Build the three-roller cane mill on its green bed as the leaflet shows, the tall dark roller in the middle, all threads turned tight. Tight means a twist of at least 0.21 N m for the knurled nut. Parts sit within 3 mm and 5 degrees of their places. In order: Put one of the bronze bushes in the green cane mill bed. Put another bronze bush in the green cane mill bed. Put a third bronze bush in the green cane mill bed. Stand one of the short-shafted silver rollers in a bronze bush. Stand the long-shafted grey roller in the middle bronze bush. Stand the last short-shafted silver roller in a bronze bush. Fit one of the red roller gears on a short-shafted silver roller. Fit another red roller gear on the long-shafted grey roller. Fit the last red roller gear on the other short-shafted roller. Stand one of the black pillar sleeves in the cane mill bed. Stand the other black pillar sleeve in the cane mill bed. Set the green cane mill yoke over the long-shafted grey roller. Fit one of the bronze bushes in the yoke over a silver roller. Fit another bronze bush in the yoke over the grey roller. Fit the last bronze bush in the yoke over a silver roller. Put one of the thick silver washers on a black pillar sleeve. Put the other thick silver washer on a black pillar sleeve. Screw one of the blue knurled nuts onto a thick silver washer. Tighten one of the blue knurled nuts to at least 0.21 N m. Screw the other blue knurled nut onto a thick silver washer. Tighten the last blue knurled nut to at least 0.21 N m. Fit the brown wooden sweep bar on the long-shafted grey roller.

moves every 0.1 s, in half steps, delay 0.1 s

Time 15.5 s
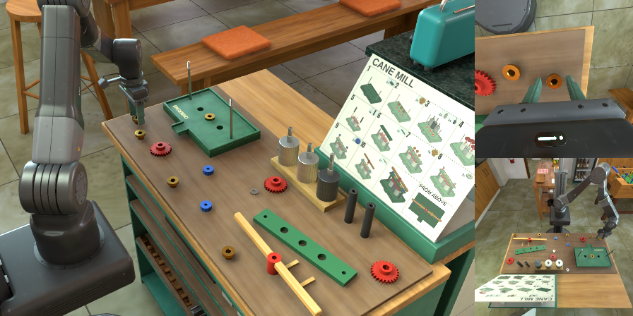C539 R419746609500600500446500584038e401619549

R498498498500500500469
hold
R500498498
hold
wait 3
R502480498
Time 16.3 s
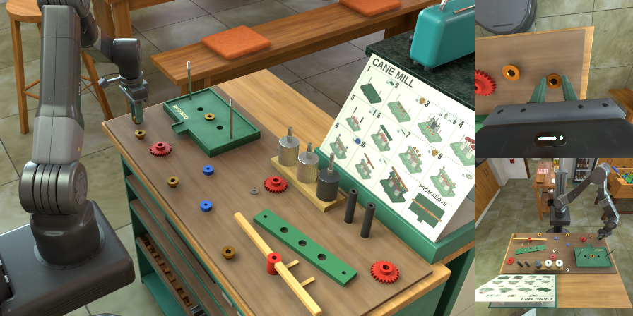C539 R419746608500600500446500584030e401619549

R506460497
R519440490
R538434484
R560436483
R579446483
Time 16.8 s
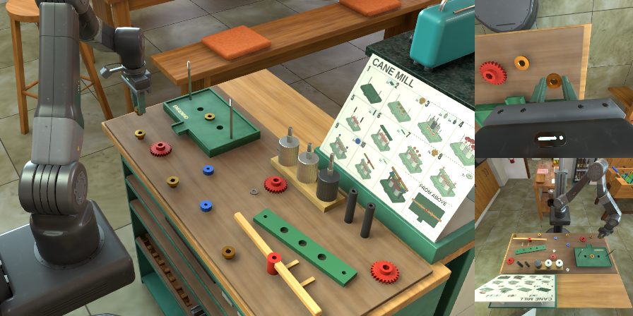C539 R425733607500600500446500584030e404612540

R590458491
R595470499
R595482511
R594494523
R590508537
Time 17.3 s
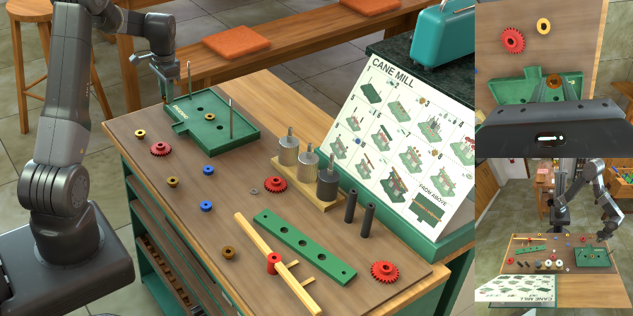C539 R450725607500600500446500584030e416614540

R583520546
R567534546
R552544540
R531546528
R514540514
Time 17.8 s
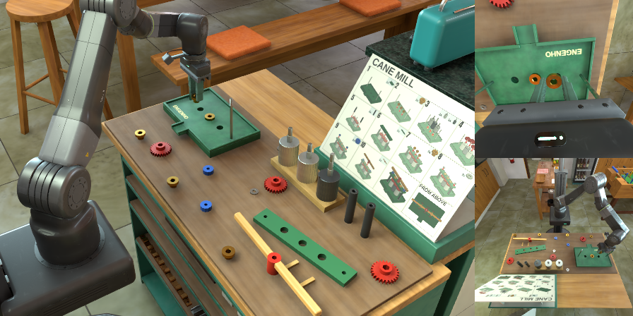C539 R468733619500600499446501584030e426628552

R504522502
hold
hold
hold
R496506502
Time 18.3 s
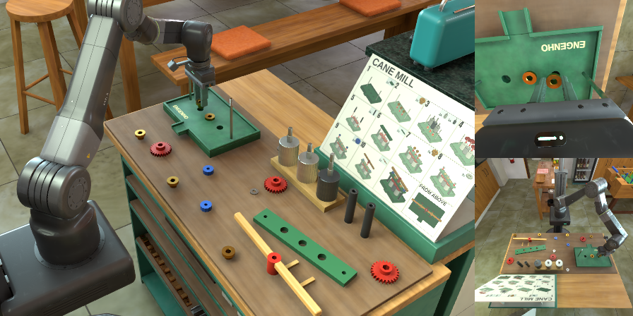C539 R469738620500600500446500584030e427629554

R496512503
R496516502
R498514498
R498514498
R500512498
